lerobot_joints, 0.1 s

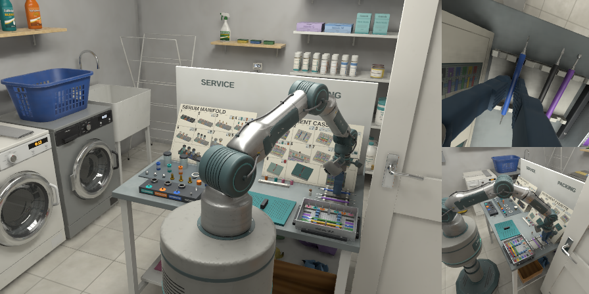R joints -5 63 68 -1 51 -114, 709 56 21, -4 -2 -100, -86 -50 4, 10. Torso joints 267. Base. Camera -596 -723 786, 59 71 -37, 77 -63 2
{"j1.pos": -5.1, "j2.pos": 62.8, "j3.pos": 67.8, "j4.pos": -1.3, "j5.pos": 51.4, "j6.pos": -114.1, "grip.pos": 11, "t1.pos": 267.1, "forward.pos": 0.0, "left.pos": 0.0, "turn_left.pos": 0.0}

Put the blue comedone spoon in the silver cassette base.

{"j1.pos": -5.1, "j2.pos": 63.2, "j3.pos": 67.8, "j4.pos": -1.3, "j5.pos": 50.9, "j6.pos": -114.1, "grip.pos": 11, "t1.pos": 267.1, "forward.pos": -0.1, "left.pos": 0.0, "turn_left.pos": 0.0}
